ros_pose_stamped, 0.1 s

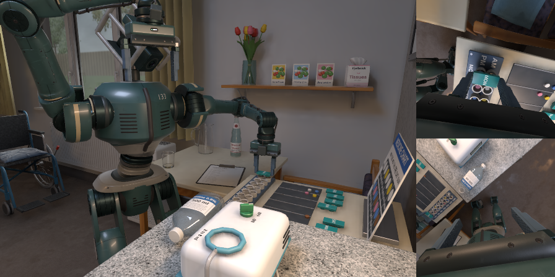R 347 -63 1284, 0 0 -100, 0 -100 0, 110. L 268 426 912, 0 0 -100, 90 44 0, 55. Base. Camera 999 -333 1287, -81 54 -23, 56 83 0
right_pose: {position: {x: 0.3467, y: -0.0635, z: 1.2843}, orientation: {x: -1.000, y: 0.000, z: 0.000, w: 0.001}}
right_gripper: {position: 0.1100}
left_pose: {position: {x: 0.2675, y: 0.4265, z: 0.9124}, orientation: {x: 0.530, y: 0.848, z: 0.001, w: 0.001}}
left_gripper: {position: 0.0550}
base: {forward: 0.0000, left: 0.0000, turn_left: 0.000}

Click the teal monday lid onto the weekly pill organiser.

left_pose: {position: {x: 0.2679, y: 0.4267, z: 0.9078}, orientation: {x: 0.530, y: 0.848, z: 0.001, w: 0.001}}
left_gripper: {position: 0.0437}
base: {forward: 0.0001, left: 0.0000, turn_left: 0.000}
